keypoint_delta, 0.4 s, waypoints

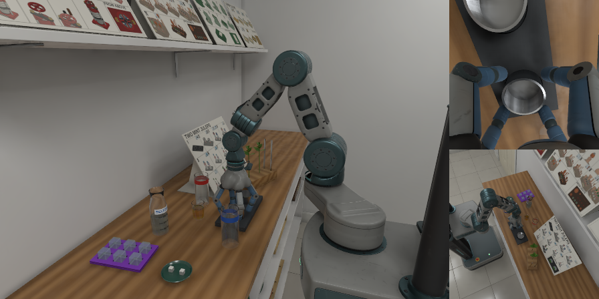R 30 519 911, 0 100 0, 18 0 -98, 75, tips 0 -47 157, 47 0 157, 0 47 157, -47 0 157. Base. Camera 564, -1 31 95, 100 2 0

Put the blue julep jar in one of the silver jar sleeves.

R500472500499499505500499496t500500500i500500501m500501500r500500501
